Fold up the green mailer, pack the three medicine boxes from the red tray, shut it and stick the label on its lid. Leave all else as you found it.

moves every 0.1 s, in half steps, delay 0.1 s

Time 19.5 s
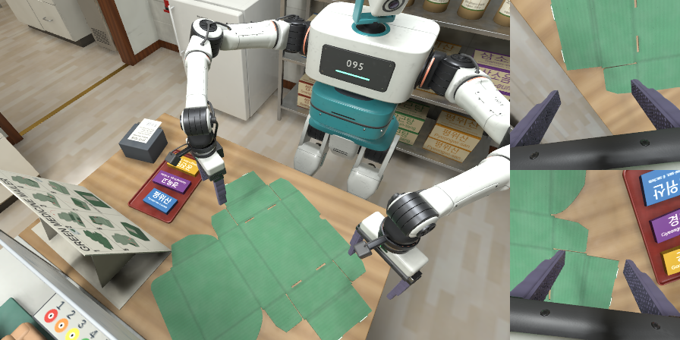C551 R464685380500600500446500584077e462606454 L564684317500600500446500584092e630614351

R500568500500500500460 L500570500500498500460
R498564499499500502460 L500566503500500500460
R499552502497500500474 L500552503500500500460
R499538502 L500536500500500500474
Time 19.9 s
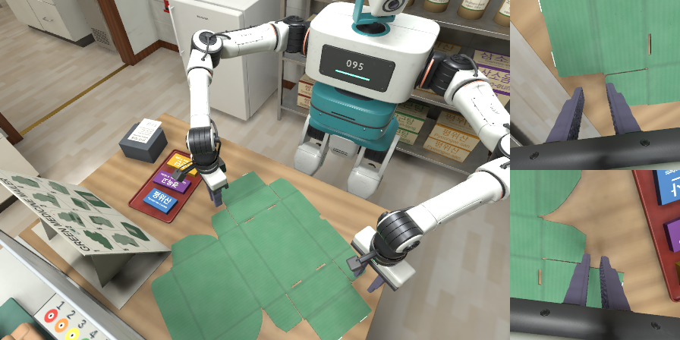C551 R464699380500600500446500584000e462613453 L564700317500600501446500584015e629620351

R499526502500500500500 L498526499
R501520498 L500520500
R501510498 L500510500
hold
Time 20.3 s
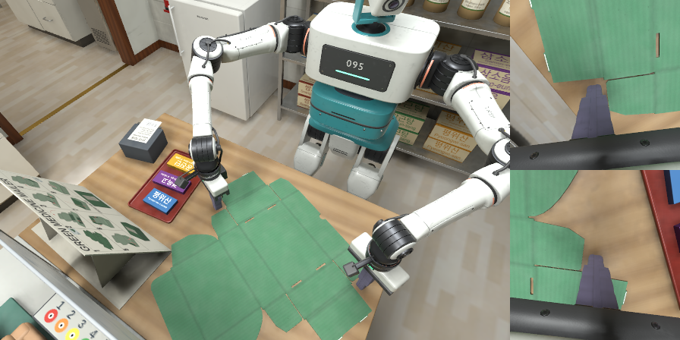C551 R464704380500600500446500584000e462615452 L564704317500600500446500584000e629622351

hold
R503504500 L497504500
R507500497 L494502501
R512500496 L489500502
R514500498 L483500503
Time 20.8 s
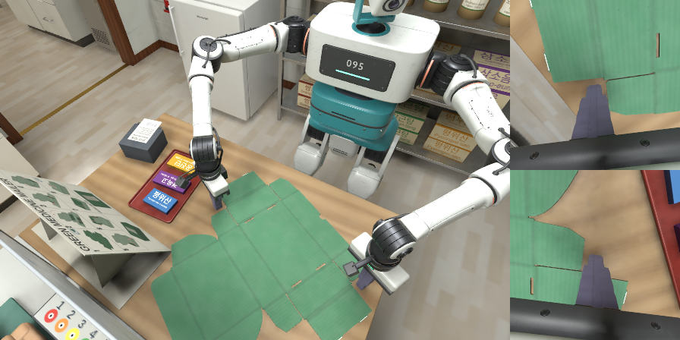C551 R465704380500600500446500584000e462615452 L563704317501600500445500584000e628622351

R511500498 L485500504
R508500499 L494500505
R504500498500494500500 L506502519499496502500
R500500500500488500500 L516500536500490500500
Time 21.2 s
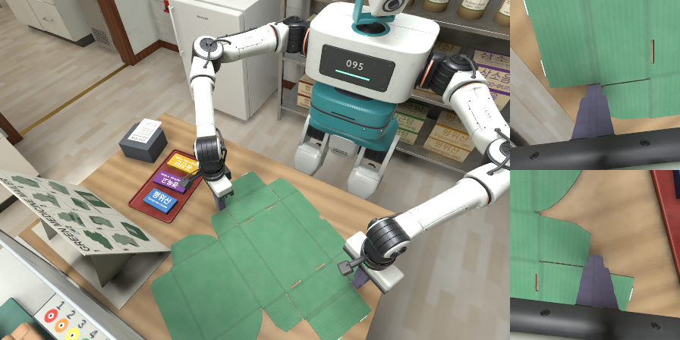C551 R467704380500600500446500584000e462614451 L561704318501600500446500584000e626622351

R500500500500484500500 L525500554500484500500
R500500497498482499500e499502502 L531502568502482501500e552486502
R501500496498478499500 L534502580502478501500
R502500497500476500500 L537502587503476500500
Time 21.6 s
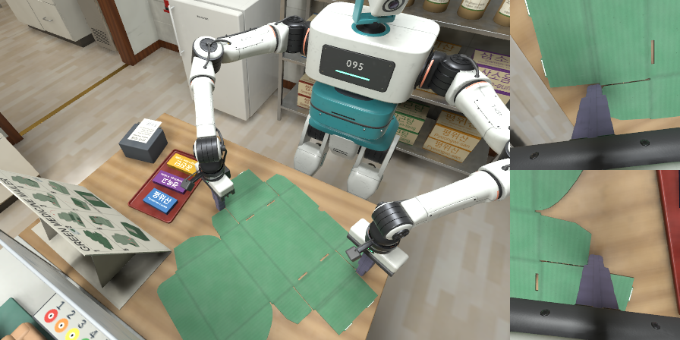C551 R466704380500600500435500576000e462615451 L567704330500600499435501576000e639619351

R505500496500476500500 L535502590503476500500
R506500495500476497500 L533502589503476500500
R509500494500476497500 L531502585503478500500
R510500492500480500500 L527502577503480500500
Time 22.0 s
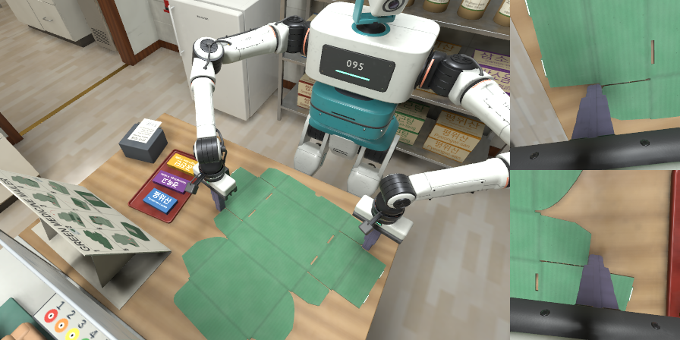C551 R467704379500600500422500563000e463615451 L575704349500600499422501563000e649619353

R509500494500484500500 L521502564503484500500
R508500496498486499500 L514502549503488500500
R506500499 L507502529503492500500e504492501
Le500496500
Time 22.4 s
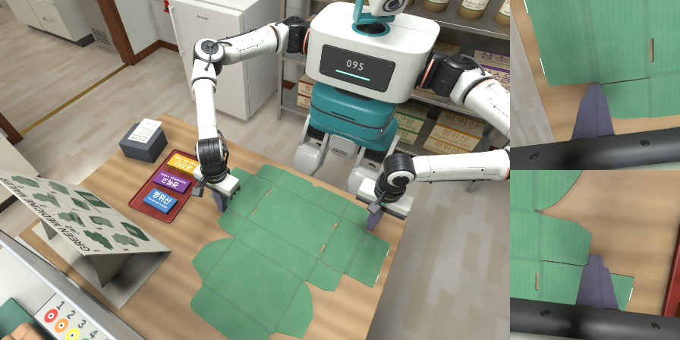C551 R468704378500600500416500554000e463616450 L579704361500600499416501554000e652619354

hold
hold
B499500500
B491500500
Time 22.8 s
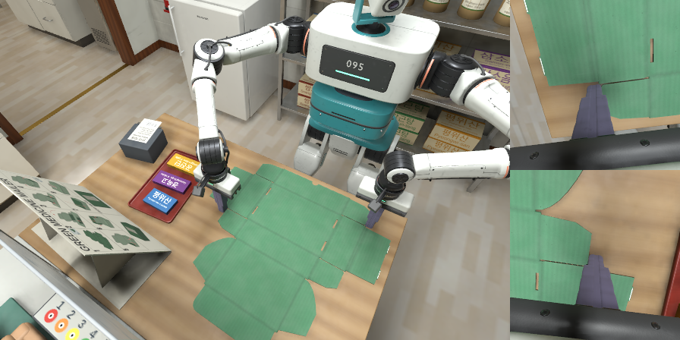C551 R468704378500600500415500553000e463616450 L579704362501600500415501553000e652618354

B476500500
B461500500
B451500500
B449500500
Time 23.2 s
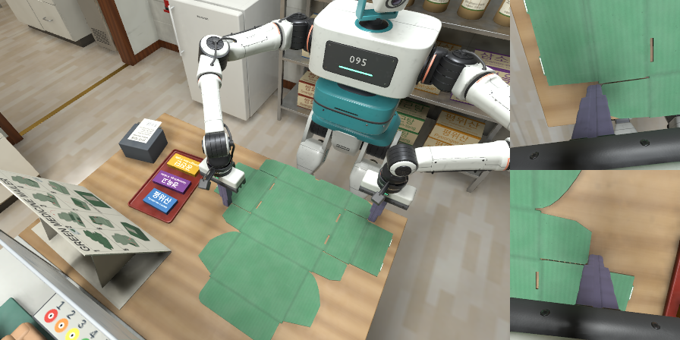C551 R473704386500600500415500553000e468616458 L584704369501600500415500553000e656618362

R503500500 B453500500
B463500500
B478500500
hold
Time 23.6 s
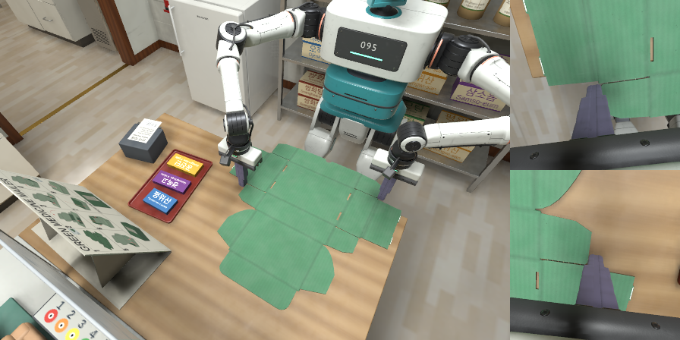C551 R485704405500600499415500553000e480616478 L597704389501600500415500553000e669618381

hold
hold
L498498499
hold
